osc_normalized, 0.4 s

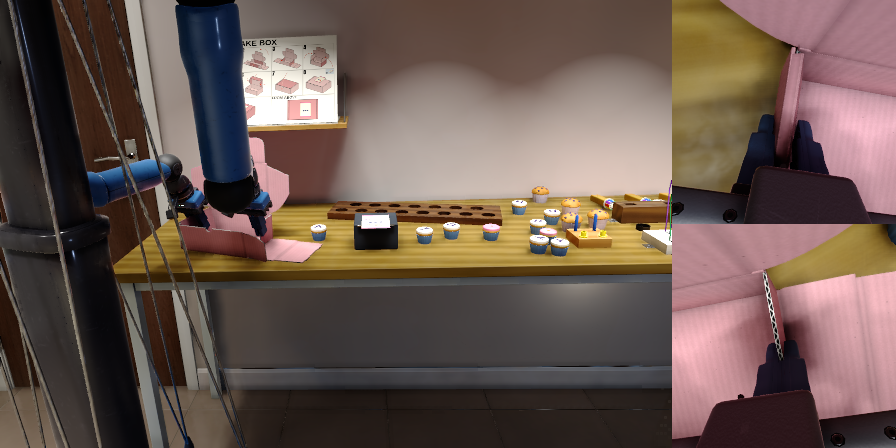R 480 -42 52, 37 1 -93, -1 -100 -1, 2. L 486 164 49, 47 -2 -88, -1 -100 1, 19. Base. Camera -672 -720 493, 89 34 -31, 35 -94 -4

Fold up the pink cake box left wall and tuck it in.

[0.000, 0.000, 0.000, 0.000, 0.000, 0.000, 0.90, 0.000, -0.002, 0.002, -0.004, -0.003, -0.010, 0.74, 0.000, 0.000, 0.000]
